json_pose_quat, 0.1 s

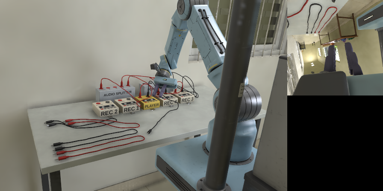R 456 44 162, -46 63 -63, -81 -58 1, 20. Base. Camera -408 621 519, 81 -48 -33, -50 -87 5
{"arm": {"position": [0.456, 0.044, 0.162], "rotation": [0.196, -0.801, 0.414, 0.386], "gripper": 0.020}, "base": [0.000, 0.000, 0.000]}

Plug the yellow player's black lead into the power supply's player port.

{"arm": {"position": [0.456, 0.044, 0.161], "rotation": [0.195, -0.801, 0.413, 0.386]}}
